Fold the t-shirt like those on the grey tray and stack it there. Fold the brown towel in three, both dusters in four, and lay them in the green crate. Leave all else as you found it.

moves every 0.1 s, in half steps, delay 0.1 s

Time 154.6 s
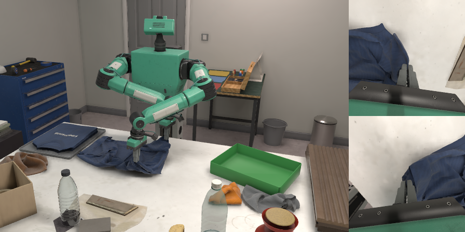C521 R492692675493600504454500411004e408609685 L456694607493600504455500411003e542609641

R473442519503500505500 L489440507503500503500
R468442522 L478440510503500505500e492474500
R465442525503500505500 L471440514
R463440526 L463438518501500504500
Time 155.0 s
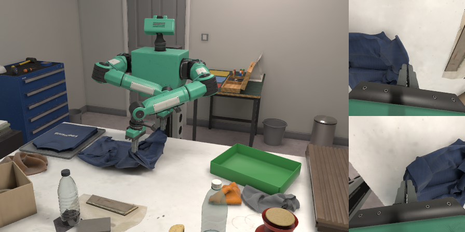C521 R485679680490599505454500411004e402600686 L452680609490599506455500411003e541603641

R461442526503500505500 L458442521503500505500
R458440527503500505500 L451440523
R458440529503500505500 L447440524501502502500
R456440529503500503500 L446440526503500505500
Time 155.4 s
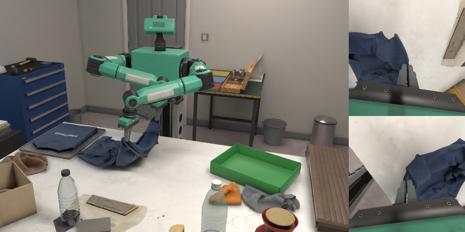C521 R476667685487599507454500411004e393591689 L442668613487599507454501411003e535598641

R456440529503500505500 L444440527503500505500
R456440529503500505500 L444442525501500504500
R456440529503500505500 L444440525501500504500
R457442527503500505500 L449440524503500505500
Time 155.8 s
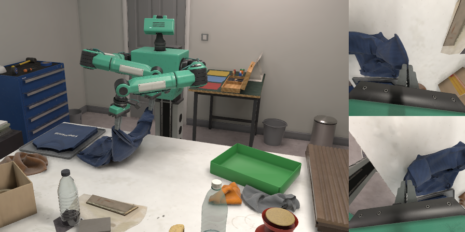C521 R467653691484598509454500411004e384583694 L430655618484598509455500411003e527593642

R457442527503500505500 L453440524503500505500
R458440527503500505500 L456440522501500504500e461474511
R461438526503500505500 L456440522503500505500e461474513
R460440528505500506500e467466532 L456438522503500505500
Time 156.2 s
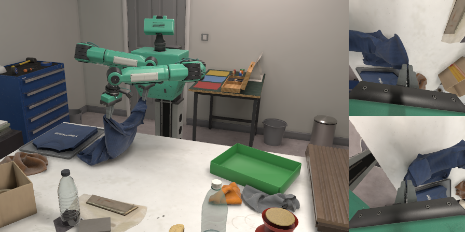C521 R457640696480598510454500411004e376576700 L419642623480597511455501411003e519587645

R459440525505500506500 L458438523502500507500
R459440525502500507500 L458438523502500507500
R461442526502500507500 L458442521503500505500
R461442524505500506500e472464538 L460442521503500505500
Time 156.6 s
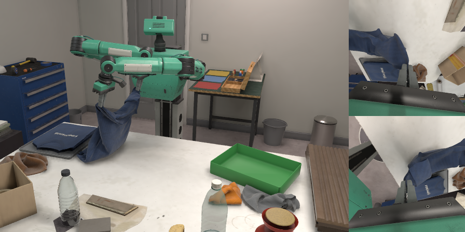C521 R448627702476596512454500411004e369568708 L410628627476596513455501411003e512582648

R461444524505500506500e475446549 L460444521503500505500
R466448523503500505500e477452548 L465448521503500505500
R468450522501500504500e480458546 L467452519501500504500
R471456519503500505500e483456549 L470456516501500504500
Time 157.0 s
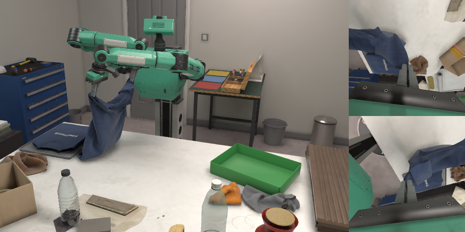C521 R440616706473595514454500411004e364557719 L401617631473595514455501411003e504578651

R474460517e485464543 L473460515501500504500
R479466515501500502500e489470538 L477466514501500504500
R482470511501500504500e495468538 L481470513
R488478511e496478526 L489478509501500502500
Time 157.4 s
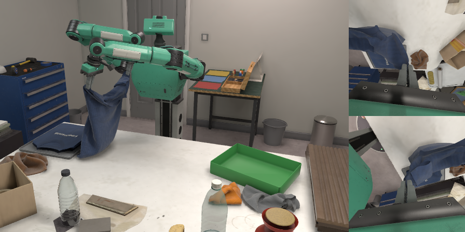C521 R434609709471594516454500411004e362549729 L395610634471594515455500411003e499575655

R493482508e493492515 L494482507
L497490503
R499498502502500501500
hold
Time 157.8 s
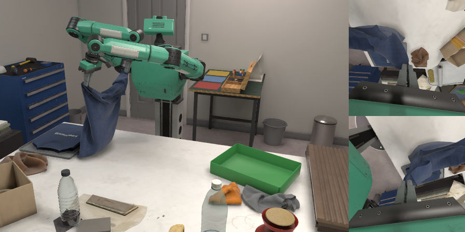C521 R433607710470594516454500411004e361547731 L394608635470594516455500411003e497575656

R504498501
hold
hold
R505498504 L506498502
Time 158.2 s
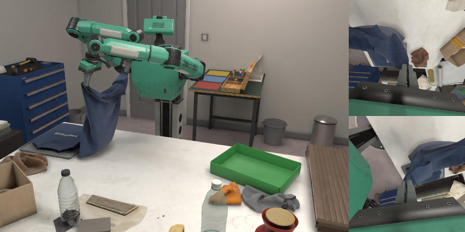C521 R433606710470594516454501411004e362547731 L394608635470594516455500411003e497575656

R506498502 L506498502
hold
hold
hold
L503496503
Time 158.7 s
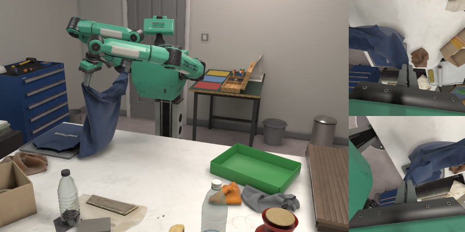C521 R433606710470594516454501411004e362547730 L394608634470594516455500411003e498575655

hold
hold
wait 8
R503492503e501496498 L503492503e496498501
R503482503e501486498 L503482503e496488501
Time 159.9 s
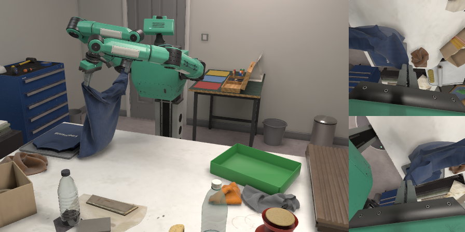C521 R433606710470594516454501411004e362547731 L394607635470594516455500411003e498574655

R503472503e499476498 L503472503e496478501
R503464503e499468498 L503464503e494470500
R501456502e499464498 L504456501e493464502
R502450501e498462499 L502448501e493460504
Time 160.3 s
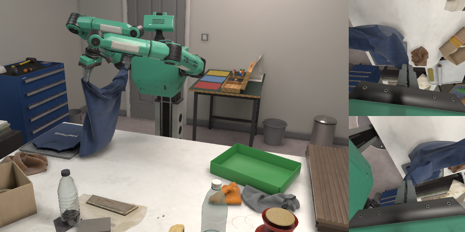C521 R433598710470594516454500411004e362539731 L394600635470594516455500411003e498567655

R504452501e499462498 L501450502e493460504
R503454503e499462498 L503454503e493464502
R501456502e499462498 L504456501e494464500
R502458501e499462498 L504458501e496464501
